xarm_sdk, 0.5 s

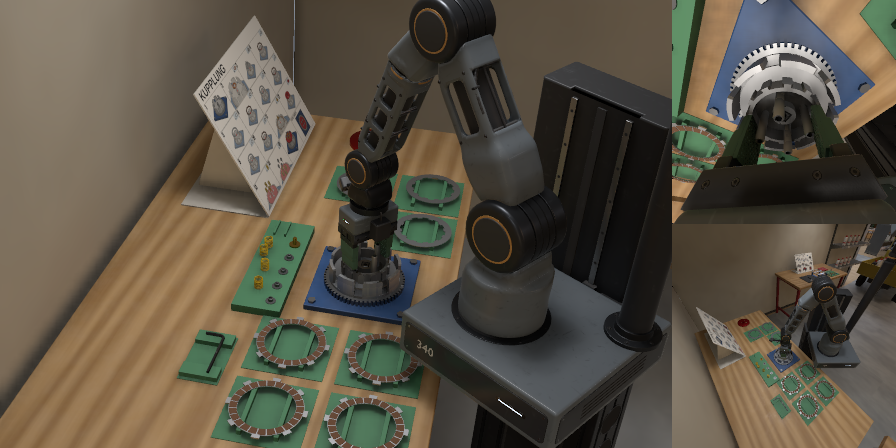R 51 -313 76, 0 1 -100, -99 16 0, 62. Base. Camera 1065 645 1088, -58 -59 -56, -73 68 4
arm.set_servo_cartesian([51.3, -313.0, 75.6, -180.0, 0.5, -99.4])
arm.set_gripper_position(559)
base.move(0.0, 0.0, 0.0)

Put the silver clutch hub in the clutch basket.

arm.set_servo_cartesian([51.4, -312.9, 68.9, -180.0, 0.5, -99.4])
arm.set_gripper_position(469)
base.move(0.2, 0.0, 0.0)
